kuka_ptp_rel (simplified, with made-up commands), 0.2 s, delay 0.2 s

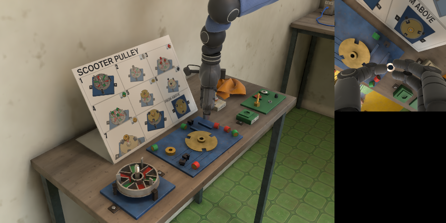R joints 126 39 -121 118 -72 20 -135, 678 -210 66, 1 -1 -100, 50 -87 1, 10, tips 0 -18 159, 15 15 160, -15 15 160. Torso joints 538. Base. Camera 194 655 642, 52 -68 -51, -79 -61 1

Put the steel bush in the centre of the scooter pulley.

PTP_REL {A1 -0.37, A2 -1.98, A3 1.58, A4 -0.12, A5 0.01, A6 0.74, A7 2.28}
GRIP(0.0)
